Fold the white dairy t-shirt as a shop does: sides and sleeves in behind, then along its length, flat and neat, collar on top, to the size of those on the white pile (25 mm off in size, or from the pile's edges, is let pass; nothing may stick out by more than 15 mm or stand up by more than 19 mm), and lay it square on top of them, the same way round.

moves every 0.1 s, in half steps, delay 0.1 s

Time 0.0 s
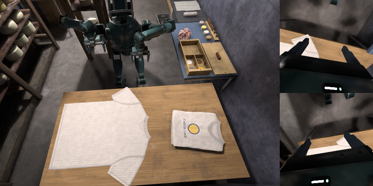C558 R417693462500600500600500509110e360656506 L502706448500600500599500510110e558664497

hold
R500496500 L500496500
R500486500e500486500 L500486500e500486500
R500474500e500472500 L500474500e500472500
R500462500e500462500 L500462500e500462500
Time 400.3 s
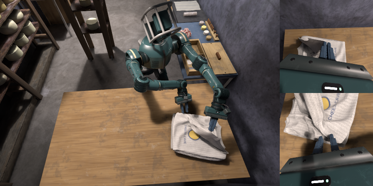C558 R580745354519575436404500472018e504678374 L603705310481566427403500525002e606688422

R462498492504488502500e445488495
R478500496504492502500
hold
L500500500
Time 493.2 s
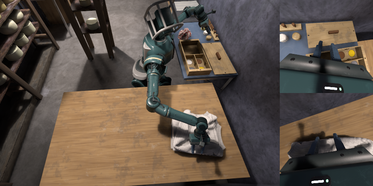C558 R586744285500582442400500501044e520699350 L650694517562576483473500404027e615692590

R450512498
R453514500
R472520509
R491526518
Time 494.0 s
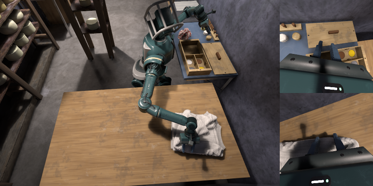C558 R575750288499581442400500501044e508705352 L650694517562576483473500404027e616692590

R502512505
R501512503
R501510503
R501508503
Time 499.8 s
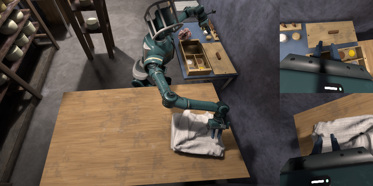C558 R617734307500581442400500501027e544689352 L650694517562576483473500404027e616692590

R470486572506504501504
R473494571509504500500
R471494570509506500504
R472494573508506502500
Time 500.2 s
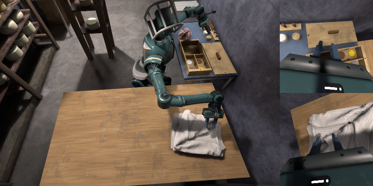C558 R611729323499583445400501503036e537689351 L650694517562576483473500404027e616692590

R473496571508506502504
R473496571511504501500
R475496568509504500500e493492501
R484498543506504501500
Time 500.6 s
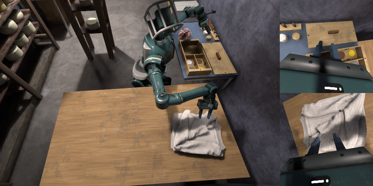C558 R605728339497586450400500507044e534689351 L650694517562576483473500404027e616692590

hold
hold
hold
R502502496502490501504
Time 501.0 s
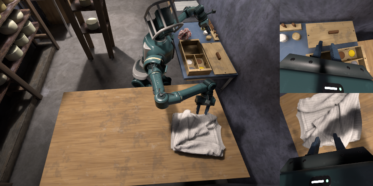C558 R603728344496588452400500508044e534688351 L650694517562576483473500404027e616692590

R504502491501480503500
R504504486501476503500
R504504486503474504500
R504504486503474504500
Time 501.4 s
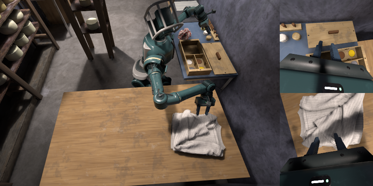C558 R603728342500588453400498496048e532689351 L650694517562576483473500404027e615692590

R504504486504472502500
R505506485503470504500
R505506485503470504500
R507506486505470504500
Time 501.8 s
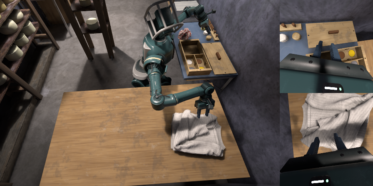C558 R604729339508589456403496475048e528692350 L650694517562576483473500404027e615692590

R505506485505468504500
R506506483503466504500
R507506481503466504500
R506504483505466504500
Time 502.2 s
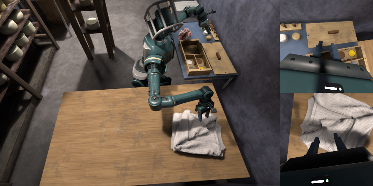C558 R606731336515591461412494452048e524694350 L650694517562576483473500404027e615692590

R506504483505464504500
R506506483503464504500
R506508483503466504500
R506506483505466504500
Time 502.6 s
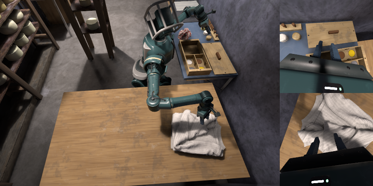C558 R607732332522593469428494431048e522696350 L650694517562576483473500404027e615692590

R506506483505464504500
R508506484503464504500
R506506483503466504500
R506504483503468504500
